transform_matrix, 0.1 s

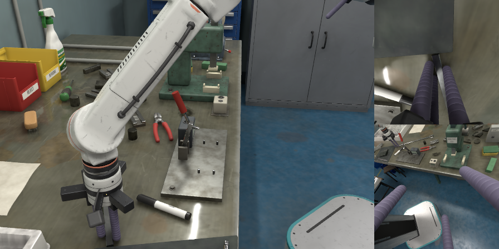R 414 -69 1051, 18 77 -61, 91 10 39, 116. L 193 885 732, 0 0 -100, 38 93 0, 23. Camera -332 1085 1283, 70 -53 -49, -60 -80 0
right matrix: -0.365 0.914 0.176 0.414 0.630 0.104 0.770 -0.069 0.685 0.392 -0.614 1.051; gripper: 0.116
left matrix: -0.925 0.379 0.002 0.193 0.379 0.925 -0.004 0.885 -0.004 -0.003 -1.000 0.732; gripper: 0.023

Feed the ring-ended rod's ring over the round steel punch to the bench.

right matrix: -0.366 0.914 0.177 0.413 0.630 0.103 0.770 -0.068 0.685 0.393 -0.613 1.051
left matrix: -0.925 0.379 -0.006 0.191 0.379 0.925 -0.001 0.885 0.005 -0.003 -1.000 0.734; gripper: 0.014
